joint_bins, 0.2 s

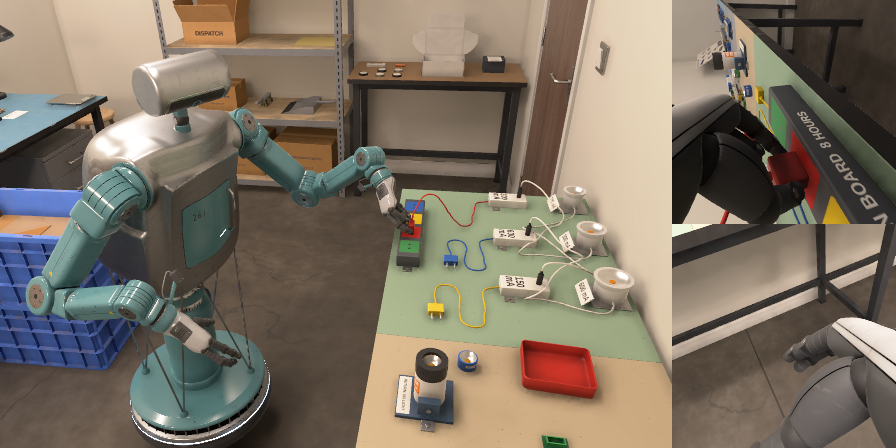R joints -23 19 21 144 47 -66 50, 357 -241 747, 15 72 -68, 87 -43 -26, 96, tips 15 -12 123, 21 106 124, 4 106 125. L joints 42 26 -4 106 49 -75 -76, 639 260 850, 70 16 -69, -23 97 0, 12, tips 13 -35 121, 13 -78 124, 6 -46 62. Torso joints 174. Base. Camera 1024 -960 1591, -39 77 -50, 90 43 -3

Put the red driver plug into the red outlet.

128 128 128 128 128 128 128 255 128 128 128 128 128 128 128 128 128 132 129 124 130 123 123 131 0 129 128 127 128 127 129 128 128 128 128 128 128 128
